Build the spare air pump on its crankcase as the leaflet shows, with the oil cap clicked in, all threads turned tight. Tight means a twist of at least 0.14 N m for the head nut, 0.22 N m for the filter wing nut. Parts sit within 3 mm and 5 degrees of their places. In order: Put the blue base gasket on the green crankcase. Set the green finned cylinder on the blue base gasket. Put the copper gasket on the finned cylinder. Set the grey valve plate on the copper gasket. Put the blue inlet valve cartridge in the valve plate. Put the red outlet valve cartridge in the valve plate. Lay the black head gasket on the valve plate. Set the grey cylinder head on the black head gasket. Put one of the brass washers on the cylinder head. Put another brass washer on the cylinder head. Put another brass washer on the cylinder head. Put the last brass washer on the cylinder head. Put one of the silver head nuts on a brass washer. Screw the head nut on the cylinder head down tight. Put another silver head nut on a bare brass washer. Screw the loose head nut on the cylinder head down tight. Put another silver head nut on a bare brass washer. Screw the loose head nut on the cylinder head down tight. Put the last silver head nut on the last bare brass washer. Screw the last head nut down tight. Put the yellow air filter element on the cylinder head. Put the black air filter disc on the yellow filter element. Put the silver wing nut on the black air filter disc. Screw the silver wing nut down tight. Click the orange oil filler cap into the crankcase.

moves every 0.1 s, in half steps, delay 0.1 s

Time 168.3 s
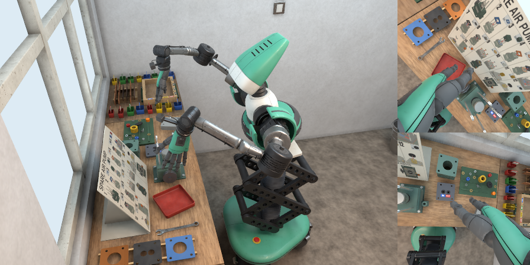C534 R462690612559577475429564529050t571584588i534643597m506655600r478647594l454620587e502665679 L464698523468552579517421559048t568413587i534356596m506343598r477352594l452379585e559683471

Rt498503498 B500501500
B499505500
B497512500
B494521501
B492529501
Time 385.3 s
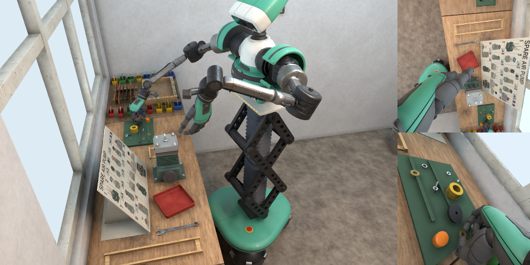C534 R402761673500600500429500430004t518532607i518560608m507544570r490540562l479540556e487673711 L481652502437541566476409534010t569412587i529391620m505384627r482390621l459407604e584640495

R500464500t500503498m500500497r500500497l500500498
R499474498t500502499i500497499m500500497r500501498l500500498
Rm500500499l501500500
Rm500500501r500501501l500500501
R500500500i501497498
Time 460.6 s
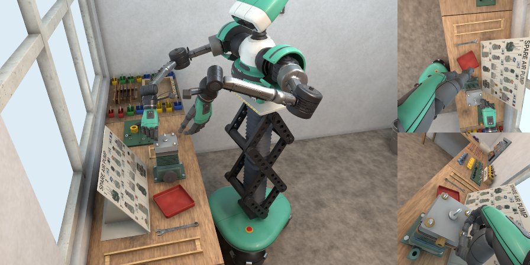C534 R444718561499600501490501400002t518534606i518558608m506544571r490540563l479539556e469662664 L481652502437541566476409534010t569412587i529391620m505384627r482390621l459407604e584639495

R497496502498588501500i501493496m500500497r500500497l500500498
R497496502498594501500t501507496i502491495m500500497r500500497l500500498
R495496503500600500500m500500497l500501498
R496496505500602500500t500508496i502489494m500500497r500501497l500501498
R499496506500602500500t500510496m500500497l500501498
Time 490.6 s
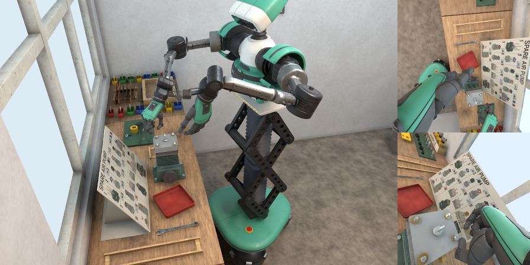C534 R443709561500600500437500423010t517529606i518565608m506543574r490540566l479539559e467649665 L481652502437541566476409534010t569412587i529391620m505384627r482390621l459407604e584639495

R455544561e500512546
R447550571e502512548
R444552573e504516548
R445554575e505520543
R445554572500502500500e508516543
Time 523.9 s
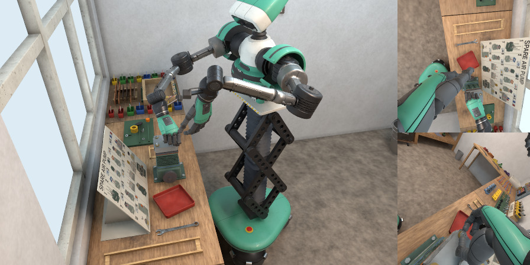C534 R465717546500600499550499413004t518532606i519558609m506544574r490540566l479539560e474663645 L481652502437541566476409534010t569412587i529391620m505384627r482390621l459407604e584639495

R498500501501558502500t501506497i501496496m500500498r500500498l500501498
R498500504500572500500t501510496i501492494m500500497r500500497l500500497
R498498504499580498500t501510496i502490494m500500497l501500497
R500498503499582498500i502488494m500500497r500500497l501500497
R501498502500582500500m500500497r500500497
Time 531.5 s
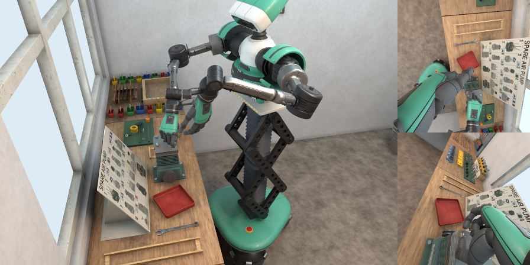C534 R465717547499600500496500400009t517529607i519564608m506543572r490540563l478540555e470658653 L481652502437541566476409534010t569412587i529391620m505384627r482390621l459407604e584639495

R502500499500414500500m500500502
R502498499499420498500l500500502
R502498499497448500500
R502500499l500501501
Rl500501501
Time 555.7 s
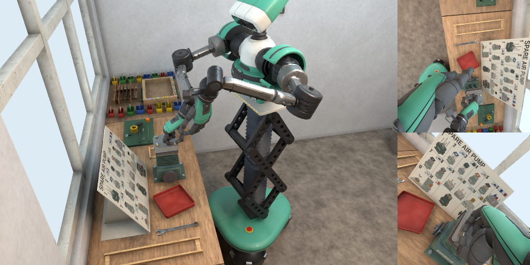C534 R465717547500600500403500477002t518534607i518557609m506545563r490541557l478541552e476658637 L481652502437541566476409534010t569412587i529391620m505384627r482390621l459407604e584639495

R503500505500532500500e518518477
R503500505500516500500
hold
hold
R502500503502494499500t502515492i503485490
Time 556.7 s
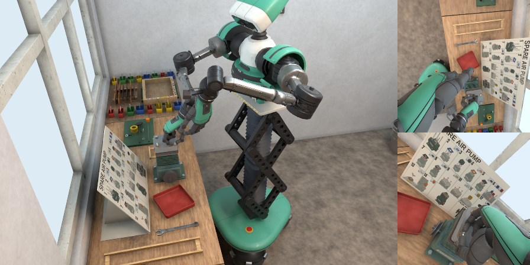C534 R465717547500600501405500469004t518533607i518559609m506545563r490542556l478542551e476660640 L481652502437541566476409534010t569412587i529391620m505384627r482390621l459407604e584639495

R500500497499390498500t500495501i499506500m500499502r500499501l500499501e476482563
R500502497497398500500t500497500i499506499m500499506r500497503l501498503e482474544
R500500497497406500500t500499500m500498507r500499506l500498505
R500496497497412500500t500501499i500501499m500499507r500499505l500499503
R500496497496416498500i500499500m500500506l500500502
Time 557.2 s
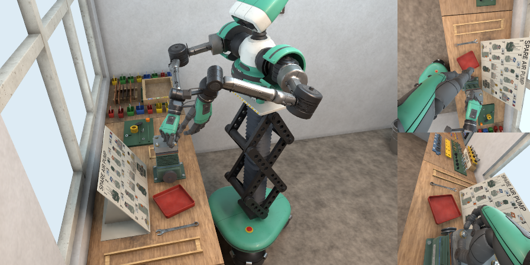C534 R465718547499600502479501402011t517529607i517566608m506543569r490540561l478539555e470655654 L481652502437541566476409534010t569412587i529391620m505384627r482390621l459407604e584639495

R500496497497418500500r500500502l500500502
R502498499497416500500i500499500r500500502
R502500499499418498500m500500501r500500502
R502500499499444498500r500500502l501500502
Rr500500502
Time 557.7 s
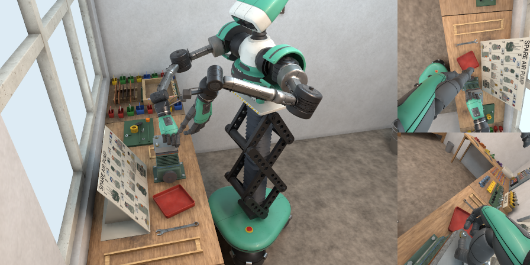C534 R465718546500600500550500414010t517529606i517565608m507543574r490540564l478539557e474662645 L481652502437541565476409534010t569412587i529391620m505384627r482390621l459407604e584639495

R500498500498496501500
Rl500500501
hold
hold
hold
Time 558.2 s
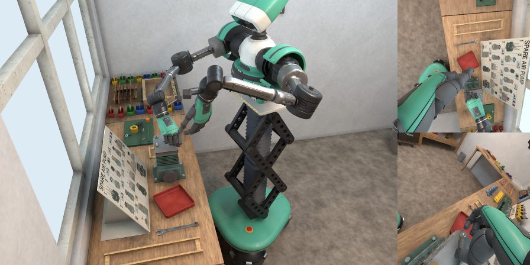C534 R465717546500600499554499416009t517529606i517565608m507543574r490540566l479539559e474662644 L481652502437541565476409534010t569412587i529391620m505384627r482390621l459407604e584639495

R500500500t500505500i501495500
R500500500500502500500
R500500500500506500500i501495500
R501500502500514500500t500497500i500495500
R500498500500528500500t500497500i500495500
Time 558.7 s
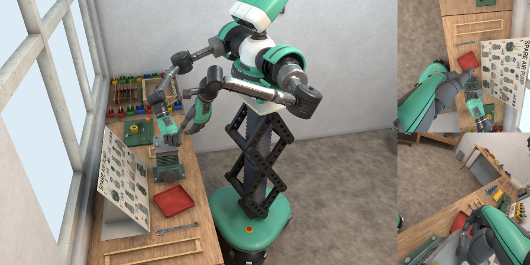C534 R465718546500600499550500413003t517533606i518559608m507543574r490540566l479539559e474662646 L481652502437541566476409534010t569412587i529391620m505384627r482390621l459407604e584639495

R500498500500544500500i500499500e485482530
R498500501501558502500t501507497i501494496m500500499r500500499l500500499
R498500504500568500500t502515493i503488491m500500497r500500497l501500497
R498498504500572500500t502519490i504483488
R500498503500572500500m500500497r500500497
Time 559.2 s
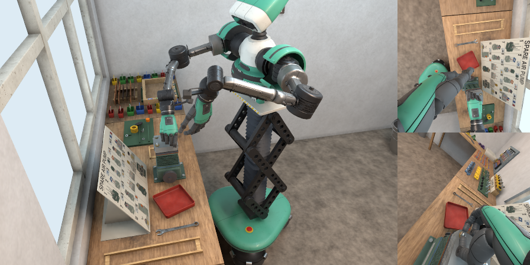C534 R465718547499600500505500400003t517533606i518558608m507543572r490540564l479539557e470657652 L481652502437541566476409534010t569412587i529391620m505384627r482390621l459407604e584639495

R500500503500572500500t504519489i505480487m500500497r500500497l501500498
R500500503500572500500m500500497l500500498
R501500502500572500500i504481487m500500497r500500497l500500498
R504500502500572500500m500500497r500500497l500500498e508502470
R504500502499574498500
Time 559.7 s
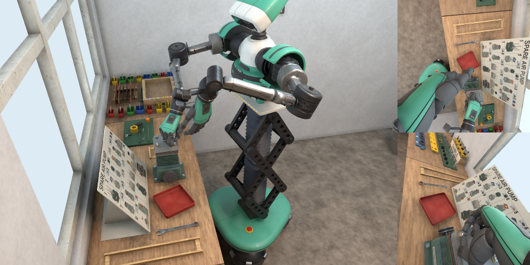C534 R464717547499600500444500417001t515534606i519557608m507543567r491540560l479539554e470653652 L481652502437541566476409534010t569412587i529391620m505384627r482390621l459407604e584639495

R504500502502574499500m500500497r500501498l500501498
R504500502502572499500e519506447
R504502502502572499500
R504502502500574497500m500501498r499501499l500501499
R504502502500572497500
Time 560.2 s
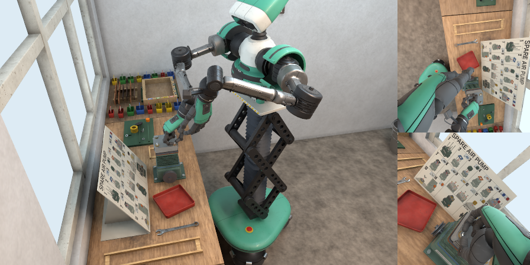C534 R465717547499600500405499469001t515534606i519557609m507543564r491541558l479540552e474655640 L481652502437541565476409534010t569412587i529391620m505384627r482390621l459407604e584639495

R504502502502554499500
R504502502502534499500t507518488m500501500r500501499l500501499e522522472
R502502503502518499500
hold
hold
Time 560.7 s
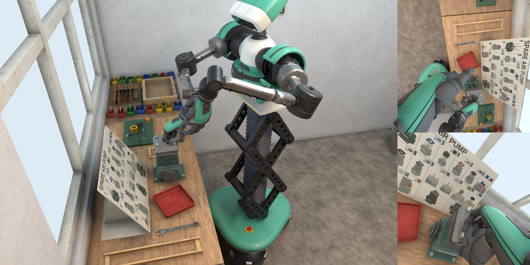C534 R465717547500600500400500503002t513534607i519558609m507545563r490542556l478542551e480659631 L481652502437541566476409534010t569412587i529391620m505384627r482390621l459407604e584639495

Rt509519488r500501499
Rt507514492i502485490r500501500
R502502503502498499500t503505497i501494497
R502502503502488499500t500499500i500501500r500499500
R501502502500458500500t500498500
R500502500500428500500t499497500i499502500
R498500501500412500500t500497500i500503500
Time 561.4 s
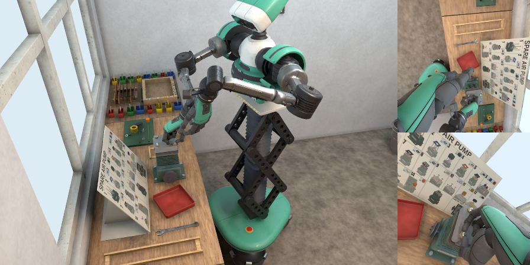C534 R465717547499600500402499482004t513533606i519559609m507545563r490542556l478542551e476658638 L481652502437541566476409534010t569412587i529391620m505384627r482390621l459407604e584639495

R498498501500408500500t500495500i499507499m500499502r500500502l500499501e468486569
R500498500500406500500t503497500i499507499m500499505r500499504l501497503
R500498497499406498500t504499500i499504499m500498507r499501505l500499504
R499500498499408498500i499500500m500499507r500499506l500499504
R499500498499416498500m500500506l500499506e493490525
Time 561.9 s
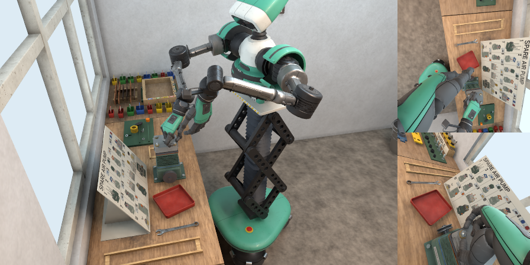C534 R465718547499600501441500419011t515529606i518566608m507544567r490541559l479540553e471656651 L481652502437541566476409534010t569412587i529391620m505384627r482390621l459407604e584639495

R499498498497444500500t501500500r500498503l501499504
R499496498t501500500r500500502l501500503
Rm499500501r500500502
Rl500500501
Rt500502500i500497500m500500501
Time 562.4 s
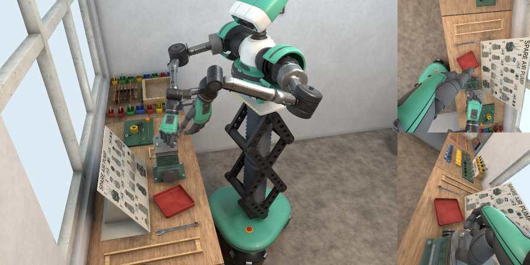C534 R465717547499600500479500402010t517529606i518565608m506543574r490540565l479539559e470655654 L481652502437541566476409534010t569412587i529391620m505384627r482390621l459407604e584639495

Rt500505500i500495500r500500501
Ri500495500
Ri501494500
Ri501494500
Rt500496500i501494500
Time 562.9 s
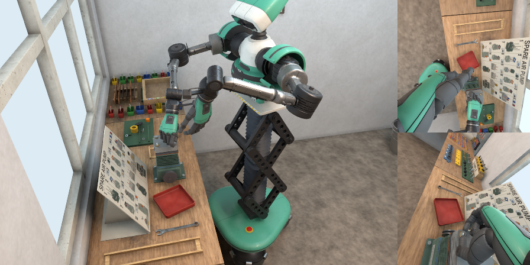C534 R465717547500600500479500402003t517534607i518559609m507543574r490540566l479539560e470655654 L481652502437541566476409534010t569412587i529391620m505384627r482390621l459407604e584639495

Rt501504497i501493496m500500499r500500499l500500499
Rt502514492i503486490m500500497r500500497l501500497
Rt503521488i505481484
Rm500500497r500500497
R501500502500502500500t503522487i505478483m500500497r500500497l501500497
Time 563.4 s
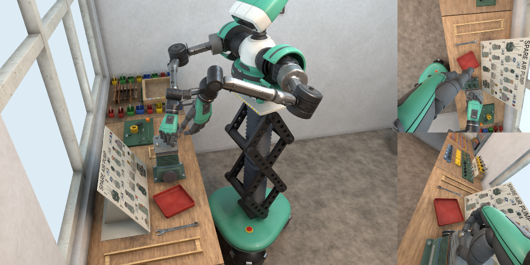C534 R465717547500600500479500402002t517534606i518557609m507544572r490540563l479539557e470655654 L481652502437541566476409534010t569412587i529391620m505384627r482390621l459407604e584639495

R500500500500518500500m500500497r500500497
R498500501500536500500m500500497r500500497
R500500503500544500500m500500497r500500497l500500498
R500500503500548500500
R500500503500548500500i505477482m500500497r500501498l500501498
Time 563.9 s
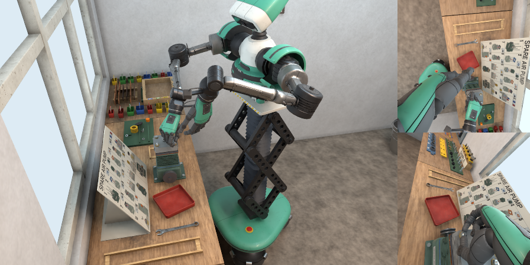C534 R465717547500600500451500413001t515534606i519558609m507544567r491540559l479539553e470656653 L481652502437541566476409534010t569412587i529391620m505384627r482390621l459407604e584639495

R498500504500548500500e506500477
R498502504502548499500
R496502505502546499500t509522486m500501498r499501499l500501499
R496502505500532500500
hold
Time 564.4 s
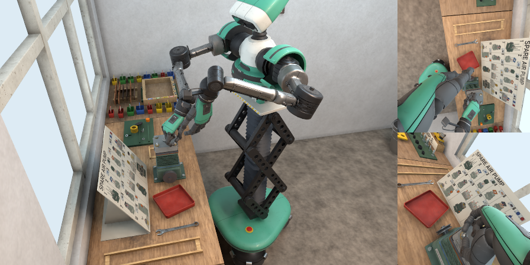C534 R466717546500600500422500437002t511535606i519558610m507544563r490541557l479541552e472657647 L482652502437541566476409534010t569412587i529391620m505384627r482390621l459407604e584639495

Rt511522485r500501499l500501499
hold
Rt509518489i503481486
Rt504507497i501492496
Rt499500500i500501500r500499501l500499501
R495502506t499498500
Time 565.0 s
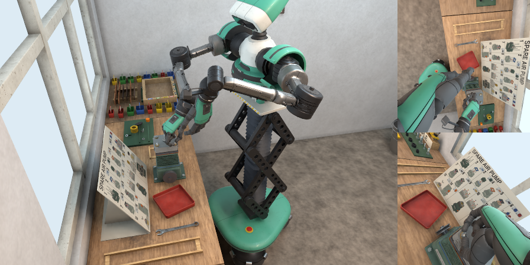C534 R466717547500600500421499438002t512535606i519558610m507545563r490542556l478542551e472657646 L481652502437541566476409534010t569412587i529391620m505384627r482390621l459407604e584639495

Rt499497500i499502500
Rt500497500i500503500
Rt500495500i499506499m500500501r500500501
Rt503497500m500499505r500499503l501498503
Rt505499500i499503498m500498507r500499506l501499506
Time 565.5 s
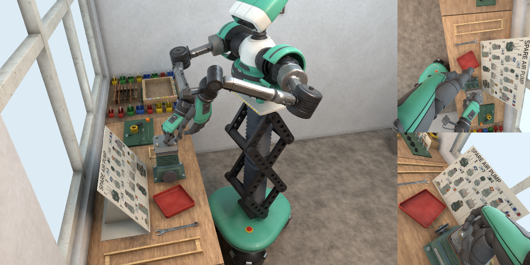C534 R465717547499600500421499439010t511529606i518564609m507544564r490541558l478540552e472657647 L481652502437541566476409534010t569412587i529391620m505384627r482390621l459407604e584639495

Rt505501500m500499507l501499506
Rt504501500i500499499m500500506r500499503l500499506
R496498501r500500502l500500505
R496494501m500500503r500500502l500500505
R498488501l499502505
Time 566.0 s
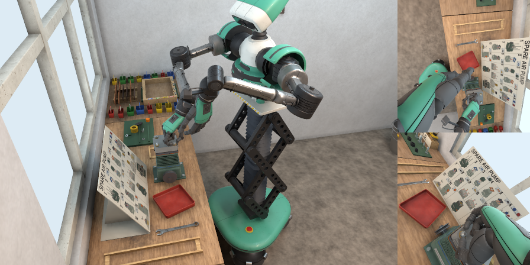C534 R465717547499600500421499439009t517530606i518564608m507543573r490540564l479538560e472656647 L481652502437541566476409534010t569412587i529391620m505384627r482390621l459407604e584639495

R500484500r500501501
R502488499r500501501l500500499
R503494500l501499497
hold
R500498500l500500498
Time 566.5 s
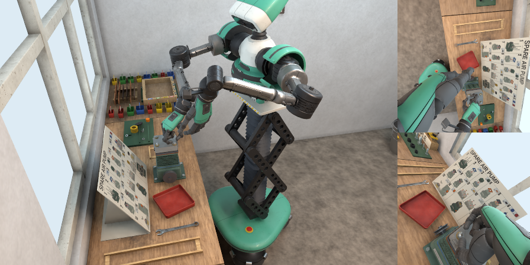C534 R465714547500600500421500439009t517530606i518564608m507543574r490540566l479539561e472656647 L481652502437541566476409534010t569412587i529391620m505384627r482390621l459407604e584639495

R497496500
R481482508502502499500
R465464520500506497500
R445444529500508497500e487468531
R431434538499510496500e486462536
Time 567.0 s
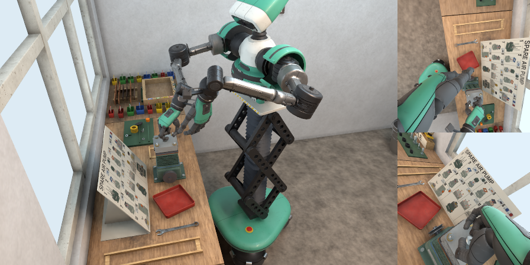C534 R458707551501600500419501441009t517530606i518564608m507543574r490541566l479539560e470652651 L481652502437541566476409534010t569412587i529391620m505384627r482390621l459407604e584639495

R420436546499512496500
R414450552499514496500
R412472559500514497500
R411490564500514497500
R413506571500514497500e495500545
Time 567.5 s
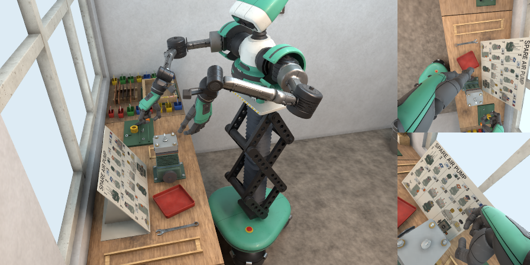C534 R436697565505600499412504452009t517530606i518564608m507543574r490541566l479539560e468648663 L481652502437541566476409534010t569412587i529391620m505384627r482390621l459407604e584639495

R415516574499514498500e497502548
R422526576500514500500e500508549
R428532579500514500500e502512548
R432540581500514500500e503514547
R434542580500512500500
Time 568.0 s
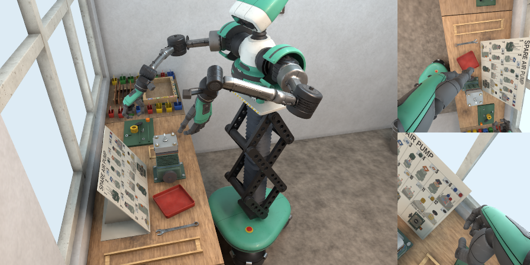C534 R415704586506600498407505463009t517530606i518564608m507543574r490541566l479539560e468650675 L481652502437541566476409534010t569412587i529391620m505384627r482390621l459407604e584639495

R439546581501512502500
R445552582502512503500
R449556581502512503500
R453560579500510503500
R458568576500510503500e508518526
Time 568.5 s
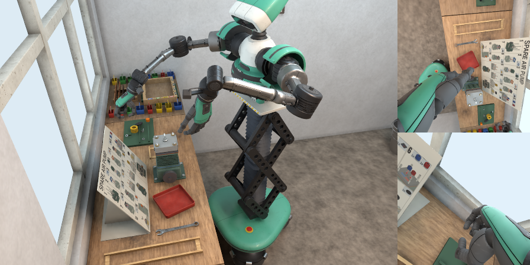C534 R400718608504600498404503473009t517530606i518564608m507543574r490541566l479539560e470656685 L481652502437541566476409534010t569412587i529391620m505384627r482390621l459407604e584639495

R461574573502510503500
R466578570502508503500
R470582569502508503500
R471582567501508504500
R471580564501508504500
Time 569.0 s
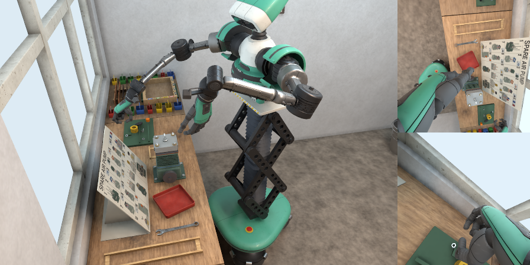C534 R391739627501600500402501481009t517530606i518564608m507543574r490541566l479539560e472663688 L481652502437541565476409534010t569412587i529391620m505384627r482390621l459407604e584639495

R478566552501506502500
R485548537501504502500
R492526520
R497508507
hold
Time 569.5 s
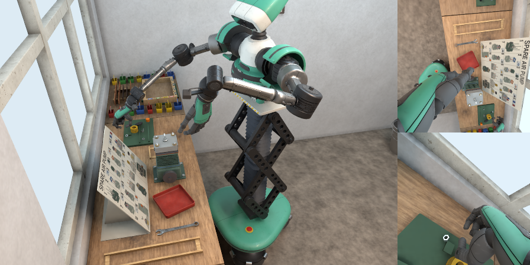C534 R387750636500600500401500484009t517530606i518564608m507543574r490541566l479539560e473668687 L481652502437541565476409534010t569412587i529391620m505384627r482390621l459407604e584639495

hold
hold
Rt510504502i499507503m499500505r500500501
Rt533520500i499528511m498507527r499499513l500500502
Rt545538491i501561502m497547550r496522546l497506527
Rt538552477i508564490m498592535r491572549l489538544
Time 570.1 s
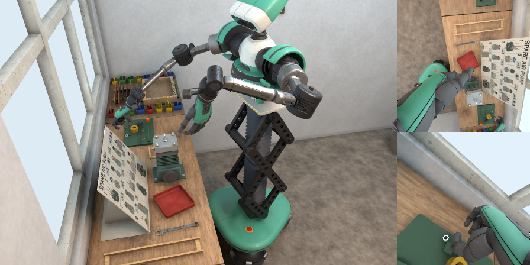C534 R387750636500600500401500484011t548547608i516594619m504551605r490540584l482539566e473668687 L481652502437541566476409534010t569412587i529391620m505384627r482390621l459407604e584639495

Rt512555467i508545483m497601498r493603515l477571529
Rt493540473i507518488m502567476r496583485l483576499
Rt490521483i503505495r500539478l494543487
R501500502t493504498i499493506m502500500r500509492l501510494
Rt497488509i492466522m500463521r501481514l501495503
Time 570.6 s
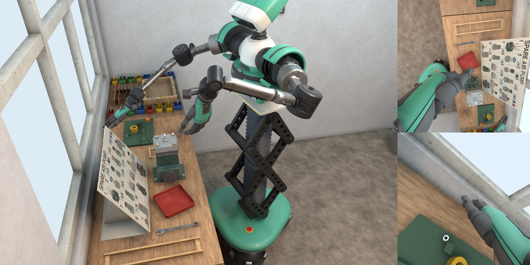C534 R387750636500600500401500484027t560602573i525637603m504652604r482644599l459615592e473668687 L481652502437541566476409534010t569412587i529391620m505384627r482390621l459407604e584639495

Rt490473515i491431526m500413512r503435520l505469512
Rt479460511i495424515m501404475r506404489l514434497
Rt467454498i499442501m502433454r506422454l517432469
Rt474468496r503461452l509457457
Rt485483495i500491498r501492475
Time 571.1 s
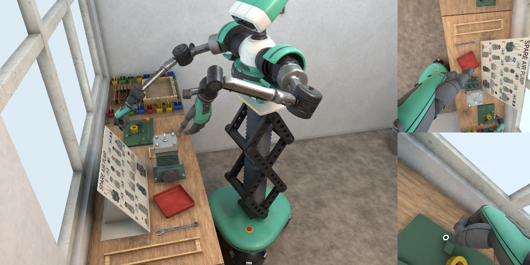C534 R387750636500600500401500484000t533557585i517554626m505546586r489542583l473542580e473668687 L481652502437541566476409534010t569412587i529391620m505384627r482390621l459407604e584639495

Rr501499493l503499492
R500502500t499498499i500498500m501499498r501500495l501500497
R507518500t498498499i500498499m501500495e499502496
R514536500i500498499r500500498e499510491
R513536498t498498498i500499500m500500497
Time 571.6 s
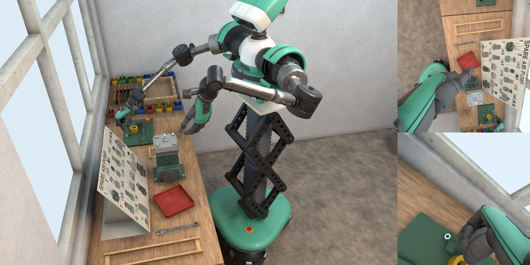C534 R388753636500600500401500484000t522545582i517548624m506544576r490540566l478539560e473668687 L481652502437541565476409534010t569412587i529391620m505384627r482390621l459407604e584639495

R507526495i500498500
R504512492i500499500
R504504488
R505500487i500501500
R506500488
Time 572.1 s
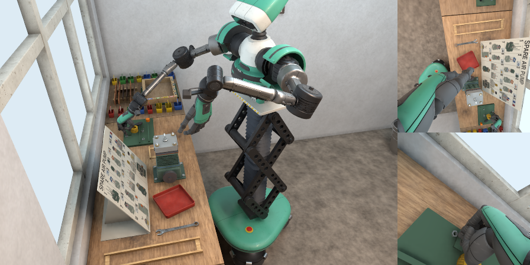C534 R390758633500600500401500484000t521544580i517548625m506543574r490540566l478539560e474670684 L481652502437541565476409534010t569412587i529391620m505384627r482390621l459407604e584639495

R508500490
R506500491i500502501
R504494492i500502501
R503484493
R503472491
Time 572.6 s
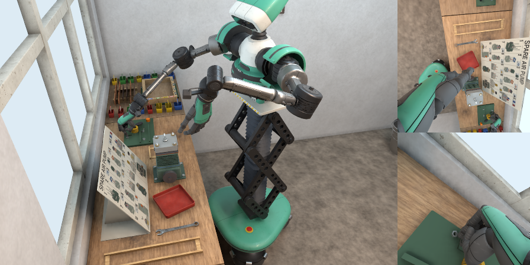C534 R391757631500600500401500484000t521544580i518548625m506543574r490540566l478539560e474671684 L481652502437541566476409534010t569412587i529391620m505384627r482390621l459407604e584639495

R505466489
R505474489
hold
hold
hold
